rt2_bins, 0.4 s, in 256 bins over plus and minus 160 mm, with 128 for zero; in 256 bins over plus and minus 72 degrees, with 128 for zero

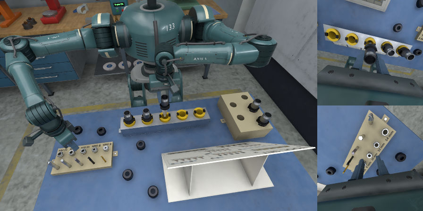R 428 -390 111, 0 0 -100, -71 -70 0, 34. L 324 6 204, 1 1 -100, 0 -100 -1, 32. Base. Camera 760 -64 690, -64 6 -77, 13 99 -3

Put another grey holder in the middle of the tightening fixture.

0 128 128 128 128 128 128 175 129 128 84 128 128 128 207 128 128 128
